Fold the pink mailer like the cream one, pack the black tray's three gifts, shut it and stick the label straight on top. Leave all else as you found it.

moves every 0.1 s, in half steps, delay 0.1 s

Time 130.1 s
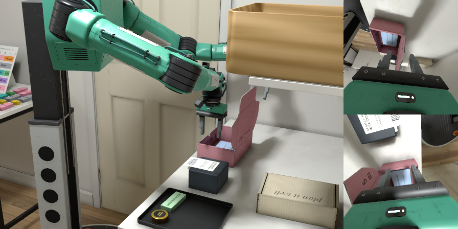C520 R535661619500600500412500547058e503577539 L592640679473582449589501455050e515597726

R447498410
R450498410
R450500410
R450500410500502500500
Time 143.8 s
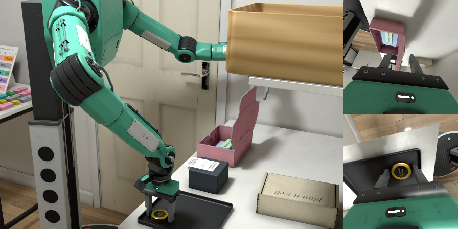C520 R489690526500600501412500547066e442567484 L592640679473582449589501455050e515596726

R499498501500500500481
hold
hold
hold
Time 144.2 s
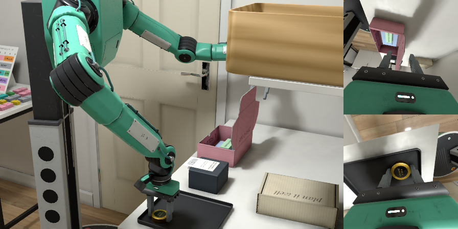C520 R489690526500600501412499547053e442567484 L592640679473582449589501455050e515596726

hold
R497498503499500499493
R497498503499500499504
R497498500500500500500
hold
R499498501
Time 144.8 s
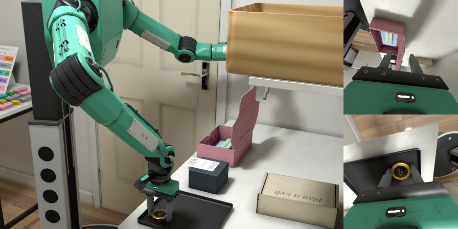C520 R489690526500600500412500547053e442567484 L592640679473582449589501455050e515596726

hold
hold
R499464501
R499428501
R499408501
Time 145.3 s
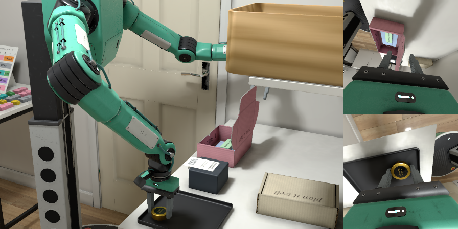C520 R489682526500600500412500547053e438563482 L592640679473582449589501455050e515596726

R499402507
R506412522
R518428542
R529450560
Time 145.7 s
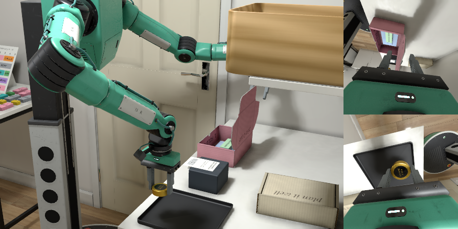C520 R490665529500600500412500547053e432558480 L592640679473582449589501455050e515596726

R537470575e570510516
R538486585
R539494591
R541498593
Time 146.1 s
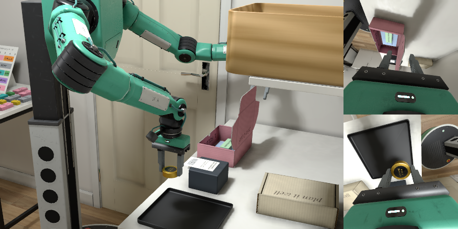C520 R499660546500600500412500547053e444559483 L592640679473582449589501455050e515596726

R543500595
R543500595e597524552
R542498596
R543498595
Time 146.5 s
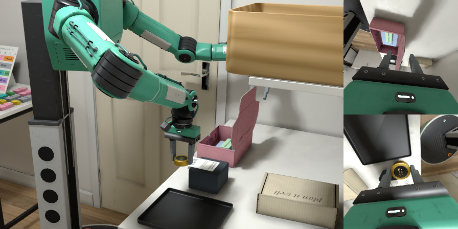C520 R510660569500600500412500547053e469567495 L592640679473582449589501455050e515597726

R543498595
R544498593
R543498595
R544500593e571516580
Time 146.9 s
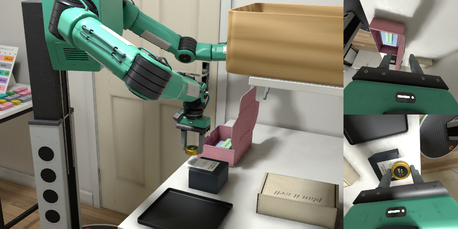C520 R519660588500600500412500547053e482571506 L592640679473582449589501455050e515597726

R546500592
R547500590
R548502589
R551502589
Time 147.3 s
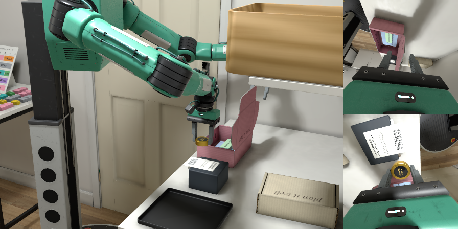C520 R529661608500600500412500547053e496575524 L592640679473582449589501455050e515596726

R551504589e544512593
R551510586e539512593
R552516582e532518598
R551526572e522522594
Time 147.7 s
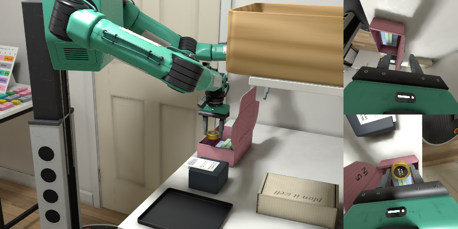C520 R541663628499600500412499547053e505578544 L592640679473582449589501455050e515597726

R546530559
R527520533
R506506508
hold
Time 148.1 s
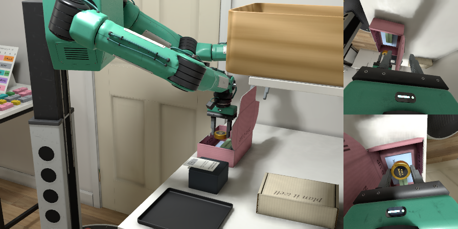C520 R549668639500600500412500547053e508582561 L592640680473582449589501455050e515597726

hold
hold
hold
hold
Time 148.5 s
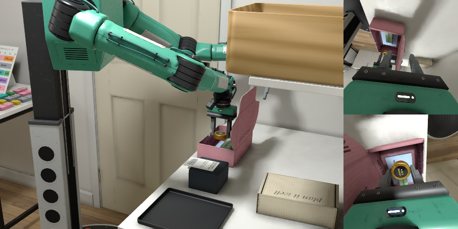C520 R549668638500600500412500547053e508582560 L592640679473582449589501455050e515597726

R498498496
hold
hold
hold
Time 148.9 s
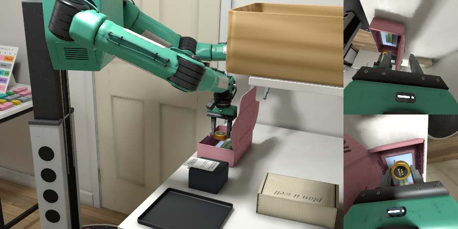C520 R549668638500600500412500547053e508582560 L592640679473582449589501455050e515596726

hold
R501530496
R504562496
R503570497
R501562499
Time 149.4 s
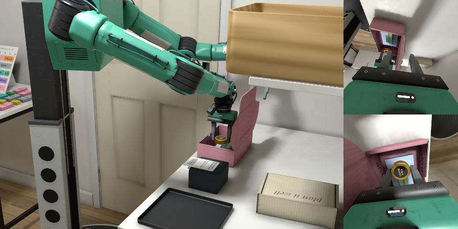C520 R550675638500600500412499547053e507586562 L592640680473582449589501455050e515597726

R497548497
R497530497
R499512499
R499502499
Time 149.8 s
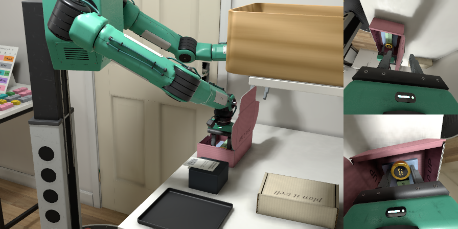C520 R550687637500600500412500547053e504592566 L592640679473582449589501455050e515596726

hold
hold
R499500499500500500513
R499494499e506492503
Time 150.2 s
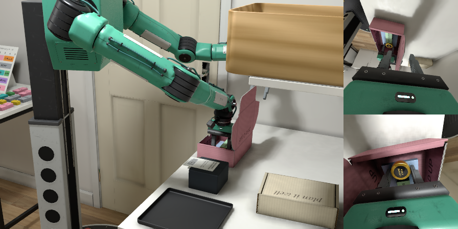C520 R550687637500600500412500547054e504593566 L592640679473582449589501455050e515596726

R496464499
R497430497
R493418496
R488422489
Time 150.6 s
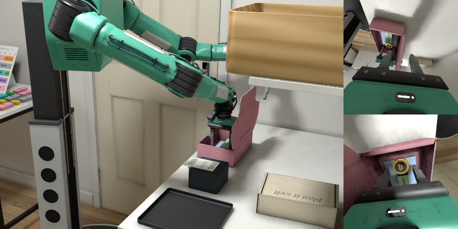C520 R550677637500600500412500547066e506588564 L592640680473582449589501455050e515597726

R475434474e506464456
R460448458500500500504
R453456445504500496500
R453462439508500491500
